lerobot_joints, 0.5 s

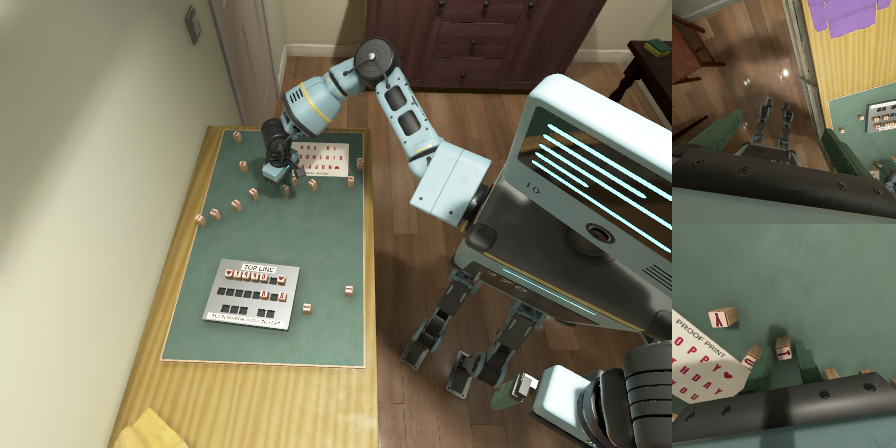R joints 79 133 -95 102 -69 55 -130, 76 -700 45, 1 0 -100, 100 1 1, 31. L joints 152 6 -80 66 -58 115 -109, 432 10 446, 0 0 -100, 0 -100 0, 110. Torso joints 427. Base. Camera 596 -184 949, -46 -29 -84, -54 84 0
{"right_j1.pos": 78.6, "right_j2.pos": 133.0, "right_j3.pos": -95.0, "right_j4.pos": 101.6, "right_j5.pos": -68.7, "right_j6.pos": 55.0, "right_j7.pos": -130.1, "right_grip.pos": 28, "left_j1.pos": 152.1, "left_j2.pos": 6.0, "left_j3.pos": -80.2, "left_j4.pos": 66.3, "left_j5.pos": -58.2, "left_j6.pos": 115.1, "left_j7.pos": -109.1, "left_grip.pos": 100, "t1.pos": 427.1, "forward.pos": 0.0, "left.pos": 0.0, "turn_left.pos": 0.0}

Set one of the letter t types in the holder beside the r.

{"right_j1.pos": 78.6, "right_j2.pos": 133.1, "right_j3.pos": -95.1, "right_j4.pos": 101.9, "right_j5.pos": -68.9, "right_j6.pos": 54.7, "right_j7.pos": -129.9, "right_grip.pos": 0, "left_j1.pos": 152.1, "left_j2.pos": 6.0, "left_j3.pos": -80.2, "left_j4.pos": 66.3, "left_j5.pos": -58.2, "left_j6.pos": 115.2, "left_j7.pos": -109.1, "left_grip.pos": 100, "t1.pos": 427.1, "forward.pos": -0.1, "left.pos": 0.0, "turn_left.pos": 0.0}
